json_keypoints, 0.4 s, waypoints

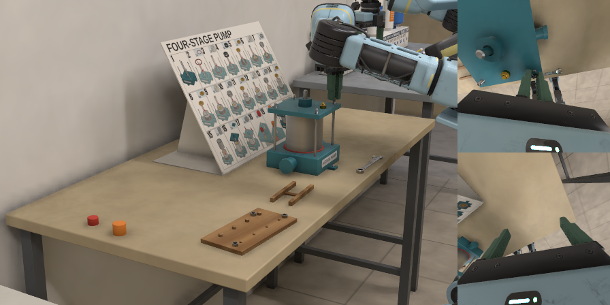R 554 -476 261, -1 0 -100, -35 -94 0, 101. L 485 17 198, -1 0 -100, -44 -90 0, 12. Base. Camera -204 1847 638, 47 -83 -30, -87 -49 0
{"right": {"points": [554.5, -475.5, 381.5, 574.6, -418.7, 261.2, 532.5, -532.6, 261.7]}, "left": {"points": [485.7, 16.6, 317.9, 477.9, 2.6, 197.9, 492.0, 31.3, 197.9]}, "base": [0.0, 0.0, 0.000]}

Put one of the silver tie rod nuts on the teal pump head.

{"right": {"points": [554.5, -475.3, 381.5, 574.6, -418.6, 261.2, 532.5, -532.6, 261.8]}, "left": {"points": [484.3, 17.7, 312.8, 479.3, 8.9, 192.9, 488.1, 26.9, 192.8]}}
